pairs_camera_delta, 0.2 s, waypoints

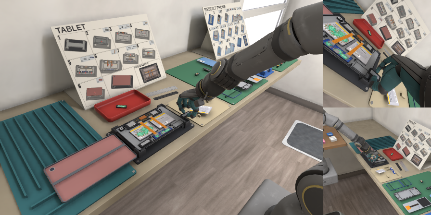R 82 24 695, -4 82 57, -61 -47 64, 5, tips 15 26 91, 16 50 92, 6 38 53. Base. Camera 1303, 4 -82 -57

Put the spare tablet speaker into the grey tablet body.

position x=-23 y=+18 z=-12 rotation rx=-0.3 ry=-2.7 rz=-1.9 grip=-5 thumb thumb_x=+2 thumb_y=+11 thumb_z=-5 index index_x=+1 index_y=-9 index_z=-5 middle middle_x=+0 middle_y=+0 middle_z=+0 | base forward=+0 left=+0 turn_left=+0.0
